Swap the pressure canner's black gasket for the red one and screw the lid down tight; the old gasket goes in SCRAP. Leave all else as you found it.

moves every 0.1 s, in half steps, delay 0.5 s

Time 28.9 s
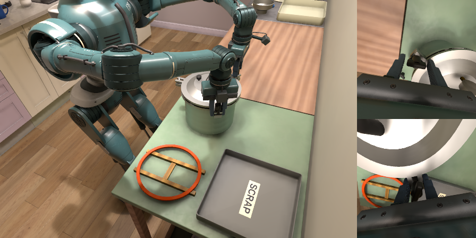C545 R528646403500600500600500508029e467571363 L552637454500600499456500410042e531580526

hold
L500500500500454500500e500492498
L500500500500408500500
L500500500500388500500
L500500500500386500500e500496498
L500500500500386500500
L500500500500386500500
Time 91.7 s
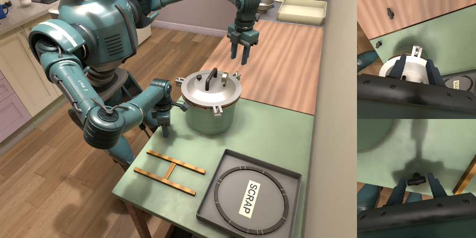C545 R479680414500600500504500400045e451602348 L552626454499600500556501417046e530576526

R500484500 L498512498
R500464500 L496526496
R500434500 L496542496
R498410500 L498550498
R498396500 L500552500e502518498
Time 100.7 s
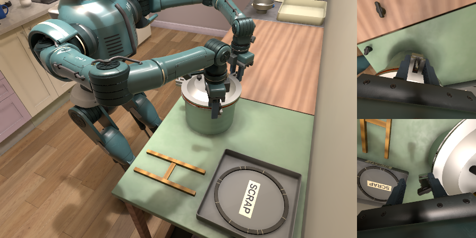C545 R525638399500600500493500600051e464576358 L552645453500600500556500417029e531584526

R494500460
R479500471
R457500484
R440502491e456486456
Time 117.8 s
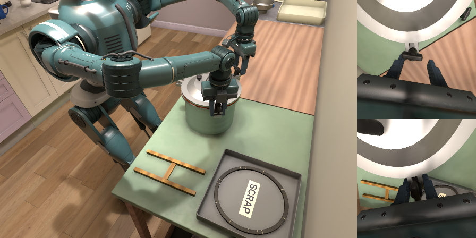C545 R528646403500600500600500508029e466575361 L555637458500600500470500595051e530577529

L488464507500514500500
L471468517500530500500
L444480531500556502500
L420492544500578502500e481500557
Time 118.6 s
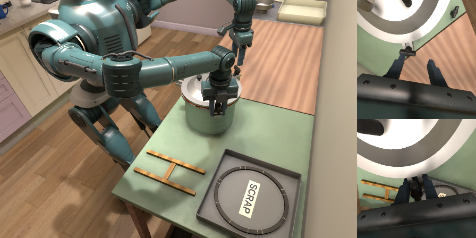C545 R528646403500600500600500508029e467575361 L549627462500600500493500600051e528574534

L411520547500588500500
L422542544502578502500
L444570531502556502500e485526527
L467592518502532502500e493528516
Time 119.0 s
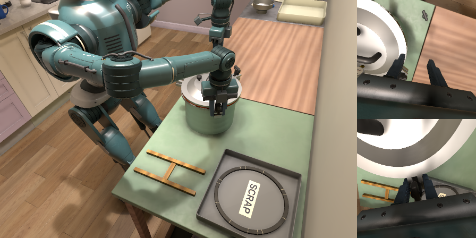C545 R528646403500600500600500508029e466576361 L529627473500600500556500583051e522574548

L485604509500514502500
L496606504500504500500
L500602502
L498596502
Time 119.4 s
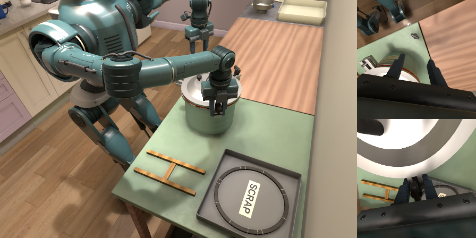C545 R528646403500600500600500508029e467575361 L513635482501600500591499541051e517579557

L500574502
L500548500
L500522500
L500508500
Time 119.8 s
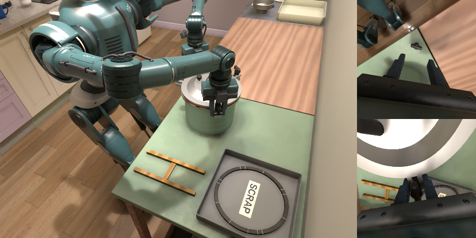C545 R528646403500600500600500508029e466576361 L511658483500600500594500535051e518587556

hold
hold
L500508500500506500500
L500520502500512500500
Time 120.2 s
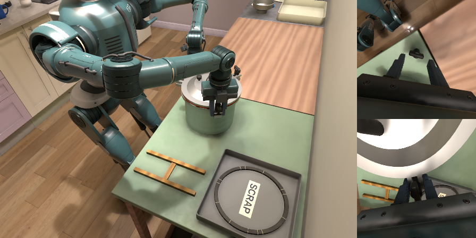C545 R528646403500600500600500508029e466576361 L511669483500600500594500535051e519592555

L500534502502512500500
L500542500502508500500
L500538500500506500500
L500528500
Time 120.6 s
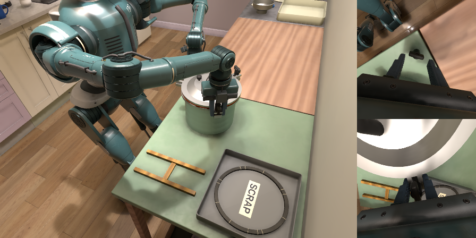C545 R528646403500600500600500508029e466576361 L511670483500600500594500534051e519593554

L500514502
L500504500
hold
L500500500500500500477
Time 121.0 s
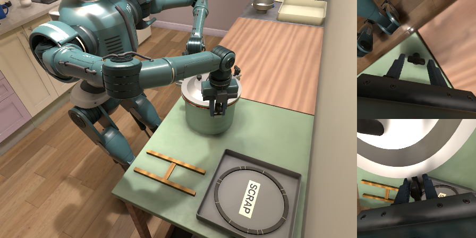C545 R528646403500600500600500508029e466576361 L511678483500600500596500527051e520596552

hold
hold
hold
hold
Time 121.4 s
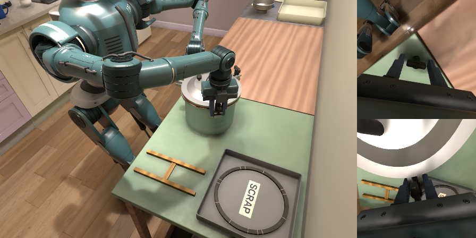C545 R528646403500600500600500508029e466576361 L511679483500600500596500527051e520597552

hold
L500484500
L500464498
L502436498
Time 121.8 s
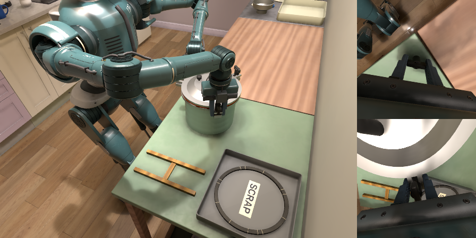C545 R528646403500600500600500508029e466576361 L511680483500600500596500527038e520597552

L500416498
L500400498e493458518
L500398498500498502500e493456516
Re500500500 L500396498e491458512
L500396496500498500500e496460504
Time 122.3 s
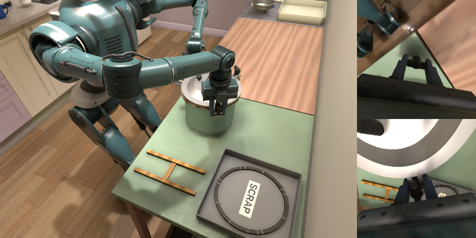C545 R528646403500600500600500508029e466576361 L511672483500600500596500527038e519594554

L495398488500490500500e502462494
L489406475500476500500e513462475
L477424451500454500500e531460448
L468446426500432502500e543454414
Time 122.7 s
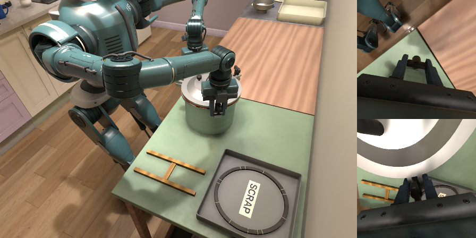C545 R528646403500600500600500508029e466576361 L511650483500600500596500528038e517585557

L459474412500418502500e546460394
L457492408500412500500e538462384
L457500410500412500500
L460502418498420500500
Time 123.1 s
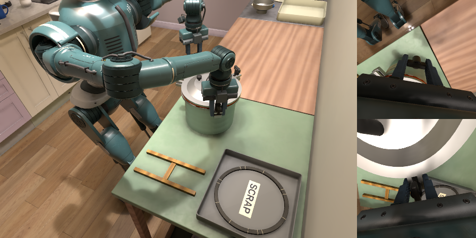C545 R528646403500600500600500508029e466576361 L507629476501600500586499551038e520577552

L471502438498440500500
L482502461498460500500
L493502482498480500500
hold
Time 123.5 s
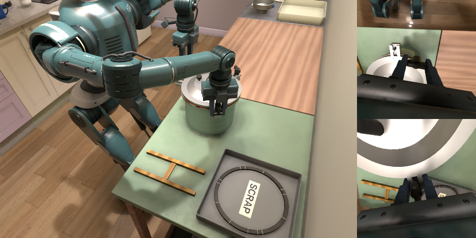C545 R528646403500600500600500508029e466576361 L499627459500600501547499588038e528568528

hold
hold
L496512504
L492526506
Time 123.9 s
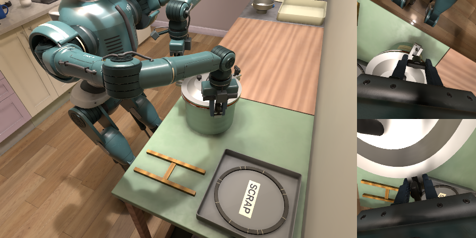C545 R528646403500600500600500508029e466576361 L495628449500600500516500599038e529566516

L492530504
L496528502
L498522502
L500514500
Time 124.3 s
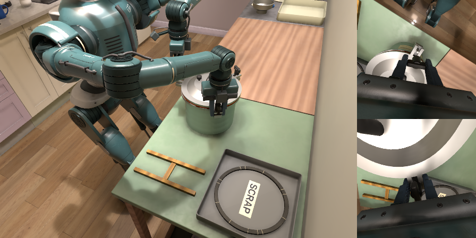C545 R528646403500600500600500508029e466576361 L494628450500600500516500599038e530566516

L500510500
L500510500
L500510500
L500508500
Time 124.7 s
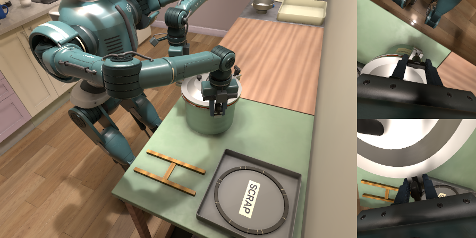C545 R528646403500600500600500508029e466576361 L493634450500600500516500599038e530569515

L500506500
hold
hold
L500502500500538500500
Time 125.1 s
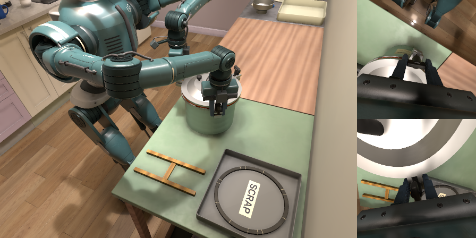C545 R528646403500600500600500508029e466576361 L493636450500600500516500599038e531570515

L500500500500572500513e500500500
L500500500500556500500
hold
hold
L498500502
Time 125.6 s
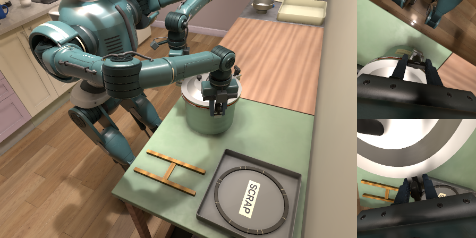C545 R528646403500600500600500508029e466576361 L493637450500600500519500598038e531571515

L484500509
L467498512
L466498502
L475500489
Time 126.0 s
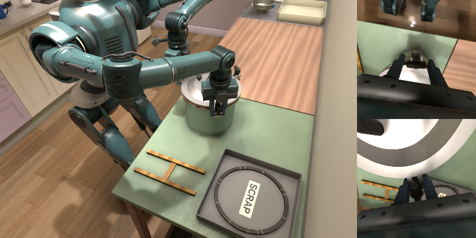C545 R528646403500600500600500508029e466576361 L493637450500600500549500587051e531571515

L495502486
L515502489
L539500482
L553500473
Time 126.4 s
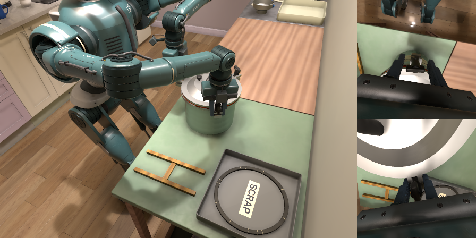C545 R528646403500600500600500508029e466576361 L489637452500600500549500587051e531570513

L544500466
L520502467
L496500464
L482500461
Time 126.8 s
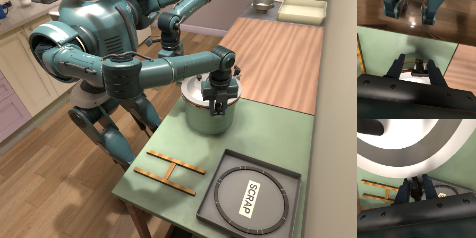C545 R528646403500600500600500508029e466576361 L489637449500600500549500587052e531571511

L473500471
L469500486
L456500508e495488482
L445500525
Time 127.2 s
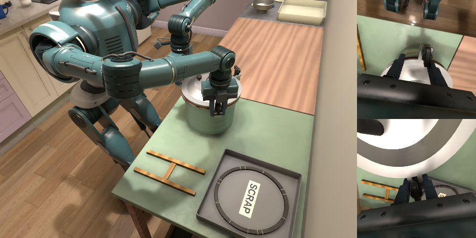C545 R528646403500600500600500508029e466576361 L496637442500600500549500587052e531572507

L456500534
L480500535500500500500
L504500536
L518500537
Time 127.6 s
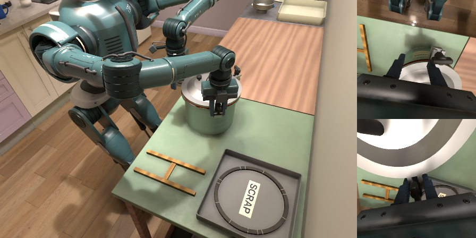C545 R528646403500600500600500508029e466576361 L490637438500600500549500587052e530571500

L527500529
L533500516
L546500492
L555502473
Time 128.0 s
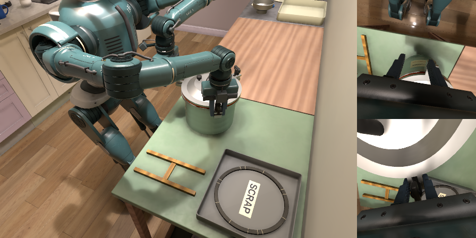C545 R528646403500600500600500508029e466576361 L483637446500600500549500587051e530570504

L542502466
L520500465
L498500464
L482500461
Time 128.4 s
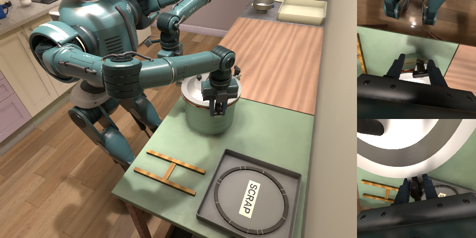C545 R528646403500600500600500508029e466576361 L490637449500600500549500587051e531571512

L473500471e494490458
L467500486
L455500510
L445500525
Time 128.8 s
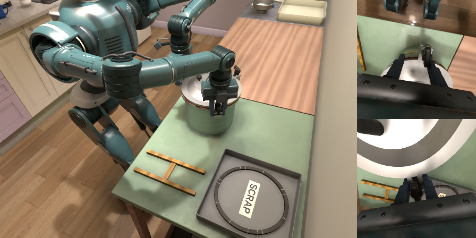C545 R528646403500600500600500508029e466576361 L496637441500600500549500587052e531572507

L458500532
L480500533
L504500538
L518500539
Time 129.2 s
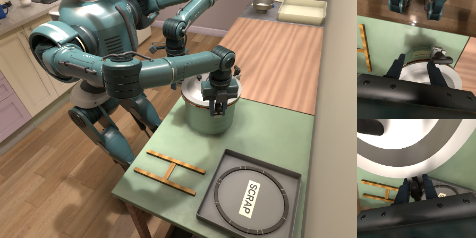C545 R528646403500600500600500508029e466576361 L490637438500600500549500587051e530570500

L527500529
L533500514
L546500492
L555502475
